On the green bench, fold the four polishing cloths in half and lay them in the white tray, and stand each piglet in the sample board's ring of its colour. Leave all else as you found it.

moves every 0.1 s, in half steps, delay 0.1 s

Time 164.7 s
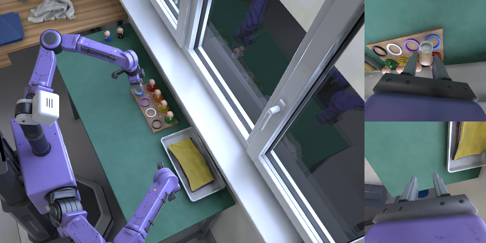C559 R527887387512599507587486547040e477828312 L491896528527596502490500599038e392835540

L540498432500458498500e562462468
L540502432500462500500e565464463
L542504432500464500500e568466457
L544510433498470500500
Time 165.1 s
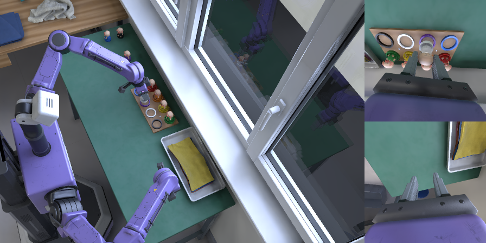C559 R527887387512599507587486547040e477828312 L498896516526596510466500594038e403828534

L540516438498476500500
L533520453498486500500
L523522467
L513520481500498498500
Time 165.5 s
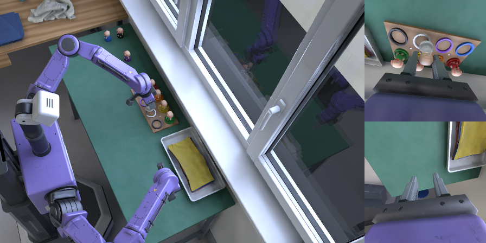C559 R527887387512599507587486547040e477828312 L505899506524596512453500588038e415824527

L509516490
L503508495
hold
hold
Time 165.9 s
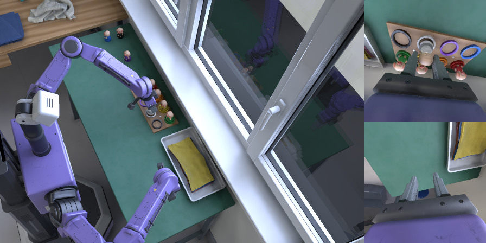C559 R527887387512599507587486547040e477828312 L507901504525596513453500588038e418824525

L500500500
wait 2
L500502500
L501504502
L501508502
L501508502
